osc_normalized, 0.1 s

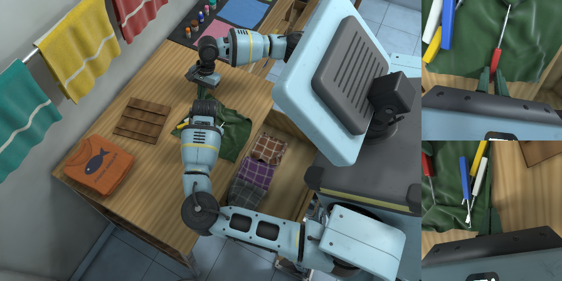R 660 -111 825, -2 34 -94, 100 2 -1, 2. L 545 45 821, 0 -2 -100, -100 9 0, 12. Base. Camera 262 494 1811, 24 -41 -88, -87 -48 -2

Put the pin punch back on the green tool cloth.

[0.000, 0.000, 0.000, 0.000, 0.000, 0.000, 0.94, 0.001, -0.002, 0.019, -0.019, -0.004, 0.008, 0.82, 0.000, 0.000, 0.000]
